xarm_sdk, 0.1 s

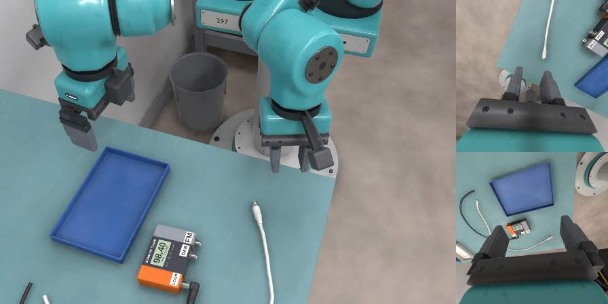R 742 -172 219, -1 -6 -100, -99 13 0, 94. L 697 104 153, 16 5 -99, 30 -95 0, 34. Camera 1120 124 716, -58 -16 -80, -27 96 0
right.set_servo_cartesian([742.0, -172.4, 219.2, 180.0, -3.5, -97.3])
right.set_gripper_position(850)
left.set_servo_cartesian([697.1, 103.7, 153.1, -179.9, -9.7, 17.7])
left.set_gripper_position(305)

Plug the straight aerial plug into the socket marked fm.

right.set_servo_cartesian([756.8, -159.8, 207.2, 180.1, -4.5, -73.3])
left.set_servo_cartesian([714.2, 81.2, 111.9, -180.1, -12.7, 22.2])
